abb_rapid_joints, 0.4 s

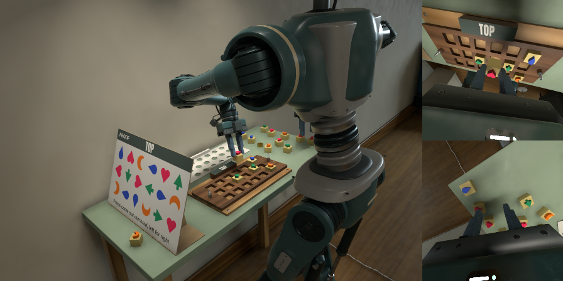R joints 31 87 -72 119 -115 57 55, 279 -394 79, 0 0 -100, 27 96 0, 46. L joints 74 -3 -106 67 98 -88 -117, 360 -32 101, -38 19 -90, -16 -98 -14, 28. Torso joints 459. Base. Camera -374 764 628, 68 -62 -40, -70 -71 -9
T_ROB_R: MoveAbsJ [31.4,86.7,-71.5,119.2,-115.0,57.3,55.1], vmax, fine, tool0;
T_ROB_R: g_MoveTo 46.2;
T_ROB_L: MoveAbsJ [73.7,-3.0,-105.6,67.4,98.3,-88.4,-116.6], vmax, fine, tool0;
T_ROB_L: g_MoveTo 28.4;
Set_torso [458.8];
Set_base [0.0,0.0,0.0];

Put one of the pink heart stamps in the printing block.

T_ROB_R: MoveAbsJ [29.7,87.9,-72.4,111.3,-110.3,51.4,48.7], vmax, fine, tool0;
T_ROB_L: MoveAbsJ [69.3,-9.1,-105.3,54.3,99.7,-84.2,-118.1], vmax, fine, tool0;
T_ROB_L: g_MoveTo 25.2;
Set_base [-0.3,0.1,0.0];
